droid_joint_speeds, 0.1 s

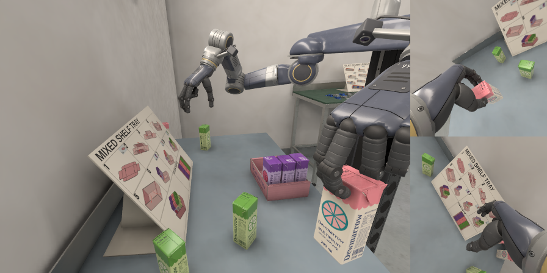R joints 53 84 -56 99 68 -93 29, 523 -243 1142, 0 0 -100, 99 13 0, 82, tips 14 -2 125, 24 95 125, 6 95 125, -10 40 66, -21 39 59. L joints 52 78 -48 98 63 -99 22, 521 269 1144, 0 0 -100, -99 13 0, 34, tips 15 -19 125, 24 -68 126, 6 -68 125, -10 -43 56, -22 -42 51. Torso joints 602. Base. Camera 754 389 1293, -34 -87 -37, -92 39 -7

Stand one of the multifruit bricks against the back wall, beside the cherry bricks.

[0.40, -0.17, 0.08, -0.54, 0.15, 0.28, -1.03, 0.15, 0.000, 0.000, 0.000, 0.000, 0.000, 0.000, 0.000, 0.000, 0.000, 0.000, 0.000, 0.000, 0.000, 0.000, 0.000, 0.00, 0.00, 0.00, 0.00, 0.00, 0.00, 0.00, 0.80, 0.000, 0.000, 0.000, 0.000, 0.000, 0.000, 0.000, 0.000, 0.000, 0.000, 0.000, 0.000, 0.000, 0.000, 0.000, -0.002, 0.000, 0.000, 0.00]
